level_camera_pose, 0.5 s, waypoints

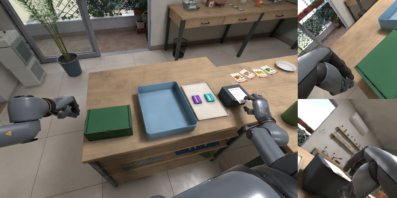R 534 578 475, 10 64 76, 9 -77 64, 34, tips 17 22 123, 26 72 125, 6 72 125, -15 72 121. L -332 509 358, 5 100 5, -5 5 -100, 0, tips 17 -40 123, 24 -51 124, 6 -50 124, -13 -51 121. Base. Head -21 49. Camera 1437, 0 75 66, 100 0 0
R633644369510564576509423564034t500500500i500500500m500500500r500500500 L417627339505600505495505400000t500500500i500500500m500500500r500500500 B500500500 E500500

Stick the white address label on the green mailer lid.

R633645373510564576509423564031t500502500i500498500m500497500r500498500 Lt500498500i500502499 E501500
